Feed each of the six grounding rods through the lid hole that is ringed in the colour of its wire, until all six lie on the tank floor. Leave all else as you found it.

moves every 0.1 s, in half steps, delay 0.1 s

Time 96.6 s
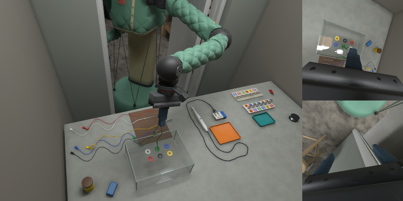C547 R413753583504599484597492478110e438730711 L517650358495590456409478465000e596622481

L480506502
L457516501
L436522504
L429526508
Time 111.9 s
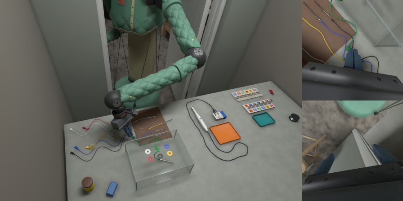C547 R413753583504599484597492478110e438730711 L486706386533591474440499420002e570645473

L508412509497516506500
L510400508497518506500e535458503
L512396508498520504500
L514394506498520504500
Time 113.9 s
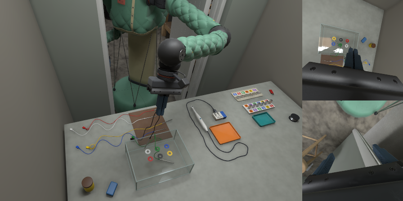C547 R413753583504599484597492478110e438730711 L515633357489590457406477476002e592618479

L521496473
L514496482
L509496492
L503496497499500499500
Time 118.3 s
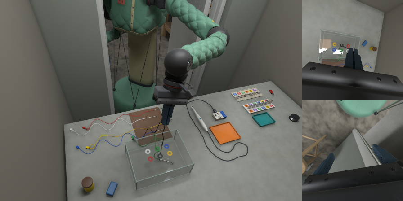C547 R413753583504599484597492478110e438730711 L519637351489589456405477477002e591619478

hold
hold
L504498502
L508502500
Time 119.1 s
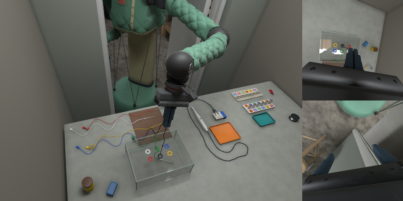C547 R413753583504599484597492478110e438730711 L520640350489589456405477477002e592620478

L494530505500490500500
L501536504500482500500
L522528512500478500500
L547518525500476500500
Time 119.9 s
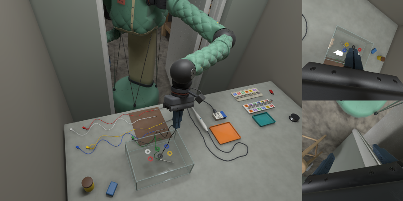C547 R413753583504599484597492478110e438730711 L534654360500589455415477453002e603625486

L486616494
L440660454501496499500
L440622454503498494500
L473552479503496492500
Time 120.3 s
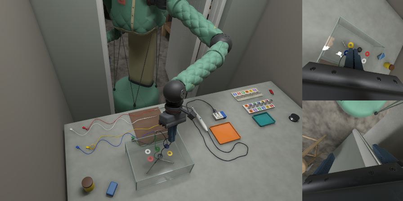C547 R413753583504599484597492478110e438731711 L529683356506590457419479445002e598634484

L488508492502496490500
L486504496502496490500
L479510492502496490500
L482516489505494490500
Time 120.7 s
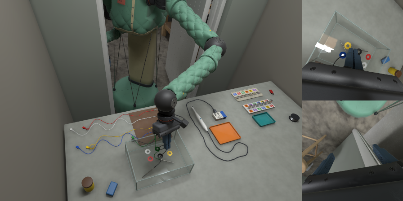C547 R413753584504599484597492478110e438730711 L527685354512590458420485443002e593635481

L482518489505494490500
L486516491503496489500
L489512494503496489500
L489508494503496492500
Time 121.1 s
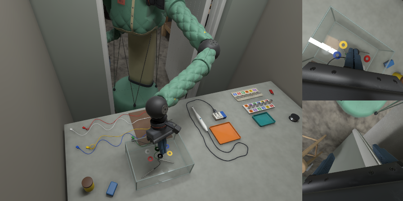C547 R413753583504599484597492478110e438730711 L523690351520590462421493439001e584636477

L486506494503496492500
L488500492502496490500
L489496497502496493500
hold
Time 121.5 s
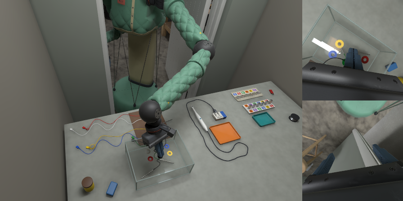C547 R413753583504599484597492478110e438730711 L521691349527590465422499437002e577636474

hold
hold
L500496503
hold
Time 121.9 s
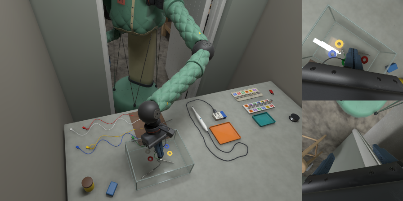C547 R413753583504599484597492478110e438730711 L521691349528590466423500436002e576636473

L497496503500500500507
hold
hold
hold
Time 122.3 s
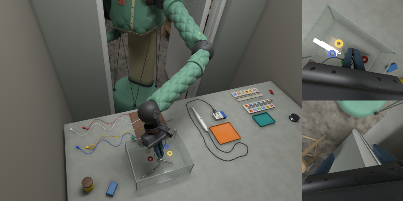C547 R413753583504599484597492478110e438730711 L520691349528590466423500436007e575636473

L498486507500500500504
L492470512
L482450525e500482497
L470436541500498500500e502478496
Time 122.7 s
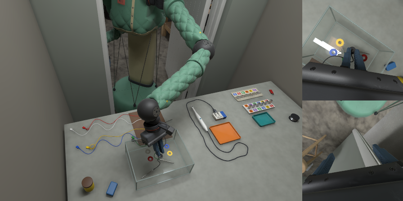C547 R413753583504599484597492478110e438730711 L519688351528590466423500436011e576635473

L457440557e507480499
L445466571501496501500
L436484579
L435494580503498500500
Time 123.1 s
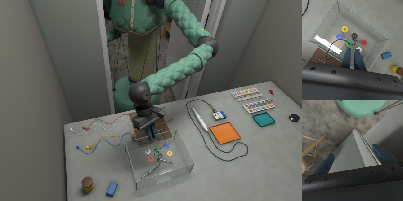C547 R413753583504599484597492478110e438730711 L509678363528590466424499435011e580631474

L436500582503498500500
L436506582501496501500
L438516580501496501500
L438528577
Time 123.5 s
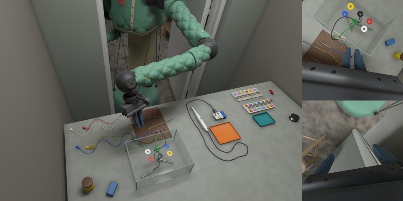C547 R413753583504599484597492478110e438730711 L496679380528590467425499433011e580633475

L444540572503498500500e482524498
L445548568503496500500e479526497
L456546559e479526497
L470534541501498501500
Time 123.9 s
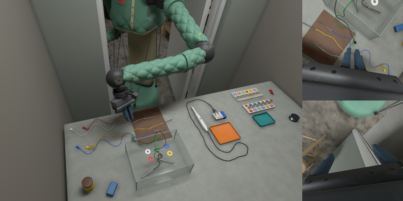C547 R413753583504599484597492478110e438730711 L484689394529591469427500432011e577638474

L482516525
L492504512
hold
hold
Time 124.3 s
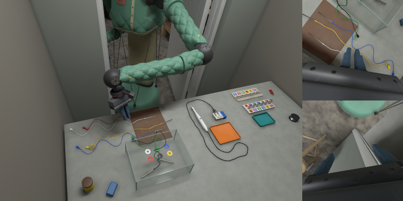C547 R413753583504599484597492478110e438730711 L481692398528591469427500431011e576641474

hold
L504518496
L511542488500504500500
L518566481500506500500
L521578476499506499500
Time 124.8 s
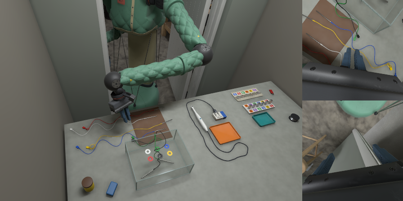C547 R413753583504599484597492478110e438730711 L482697397528591470426500432011e576643475

L519570480499506499500
L511544488
L509530495
L504520499
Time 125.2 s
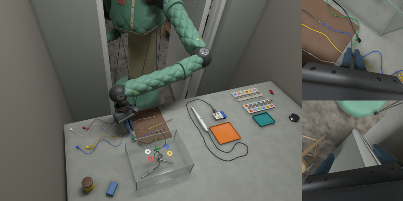C547 R413753583504599484597492478110e438730711 L486713392527591468424500435011e577648477

L501516499
L501516499
hold
L501500501
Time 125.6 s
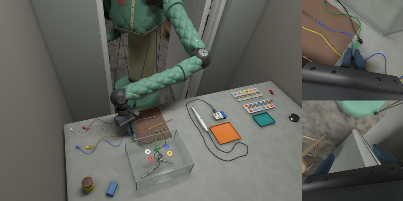C547 R413753583504599484597492478110e438730711 L487717392527591468424500435011e576650477

L500496503500500500497
hold
hold
L499496501
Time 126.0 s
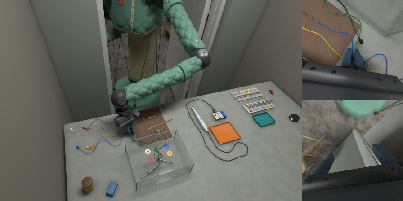C547 R413753583504599484597492478110e438730711 L487717392527591468424500435006e576650477

L499496501500500500497
hold
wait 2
L498492504
L500484506
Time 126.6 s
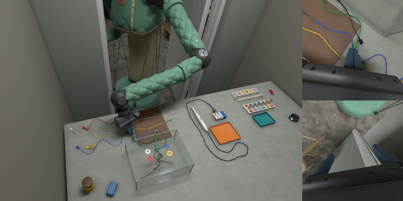C547 R413753583504599484597492478110e438730711 L487717391527591468424500435001e576650477

L500472506
L501462507e502482496
L503448506499504501500
L504436504498508504500
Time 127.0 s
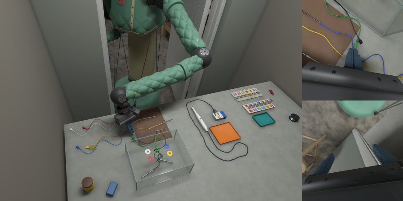C547 R413753583504599484597492478110e438730711 L487713392527591468424500435001e578648477

L508422506498510504500
L511414506498510504500
L512400505498512507500
L515396502498512507500
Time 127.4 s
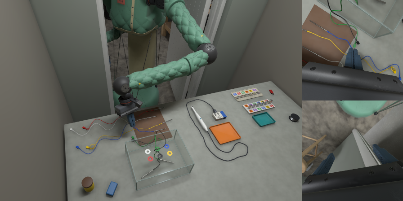C547 R413753583504599484597492478110e438730711 L488697393522591465420497441001e584641478

L514396501498512507500
L514392498498512507500e525456504
L514396498500512506500
L516390497498512504500
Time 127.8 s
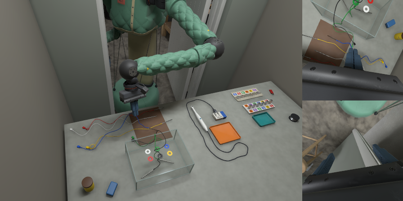C547 R413753583504599484597492478110e438730711 L492676393514592462415491448001e591633480

L514394495497512506500
L518396490498512507500
L522402483498512507500
L528412477497512506500
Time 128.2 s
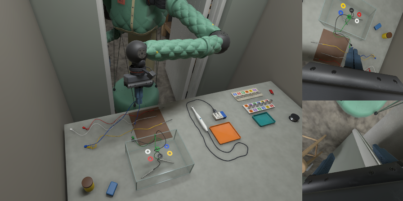C547 R413753583504599484597492478110e438730711 L496653391506592460411487456001e595625481

L537426469497512506500
L546438461498512507500
L553452455498514507500
L561464448497514506500e515488508
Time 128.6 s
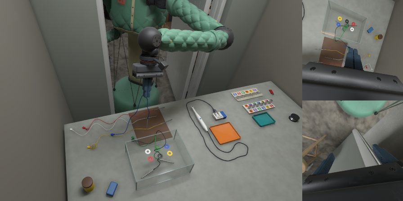C547 R413753583504599484597492478110e438730711 L504637384498591459408482465001e599620483

L562476444497512506500e517488509
Re502504493 L564486445498510507500
L555496453498508504500e506504503
Re500496494 L549496459497506503500
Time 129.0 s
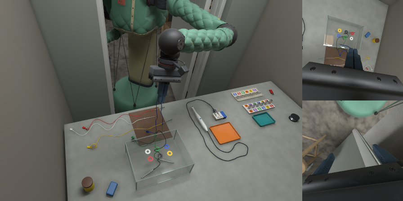C547 R413753583504599484597492478110e438731711 L517633372490590459406477474001e603618485

L538500468e494512497
L530492476e496504498
Re499506493 L516502488e493508495
L510494493
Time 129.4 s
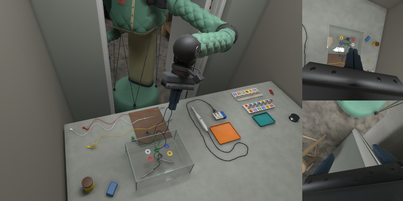C547 R413753583504599484597492478110e438730711 L526633364487590458406476477001e604618485

hold
L501498501
hold
hold
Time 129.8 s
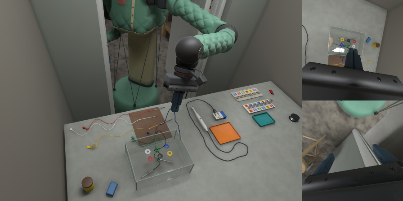C547 R413753583504599484597492478110e438730711 L528633363488590458406476477001e604618485

hold
hold
hold
hold
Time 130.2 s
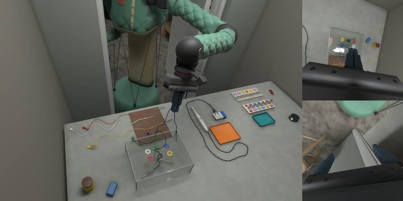C547 R413753583504599484597492478110e438730711 L528633363488590458406476477001e604618485

hold
hold
hold
hold
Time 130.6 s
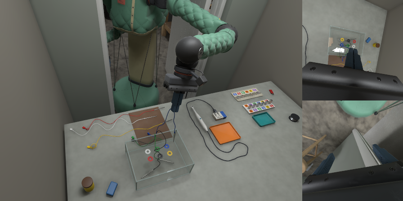C547 R413753583504599484597492478110e438730711 L528633363488590458406476477001e603618485

hold
hold
hold
hold
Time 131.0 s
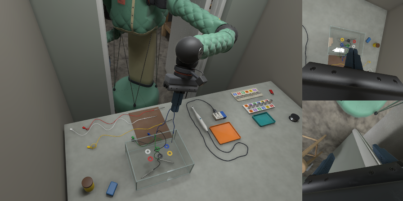C547 R413753583504599484597492478110e438730711 L528633363488590458406476477001e603618485

hold
hold
hold
hold
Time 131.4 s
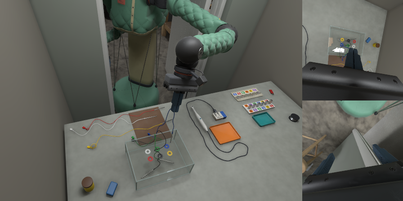C547 R413753583504599484597492478110e438730711 L528633363488590458406476477001e603618485

hold
hold
hold
hold
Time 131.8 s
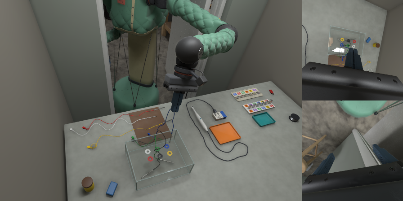C547 R413753583504599484597492478110e438730711 L528633363488590458406476477001e604618485

hold
hold
L491498502
L486500502
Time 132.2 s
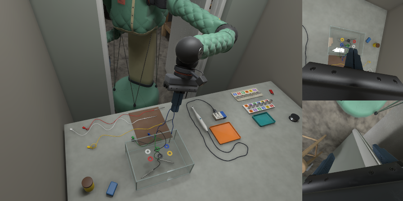C547 R413753583504599484597492478110e438730711 L528633363488590458406476477001e604618485

L486502502
L491502502
L496502504
L498502504
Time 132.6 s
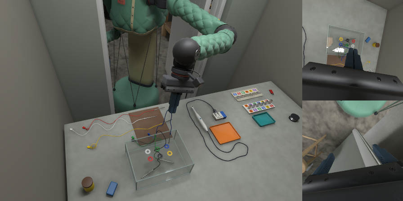C547 R413753583504599484597492478110e438730711 L525635362488590458406476477001e602619485

L501502504
L503502503
L506502503
L508500503
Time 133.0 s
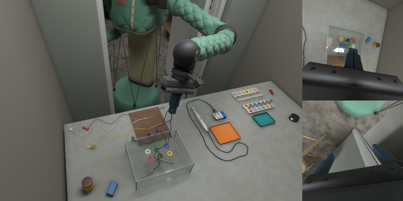C547 R413753583504599484597492478110e438730711 L526636363488590458406476477001e603620485

hold
L501498504
hold
hold
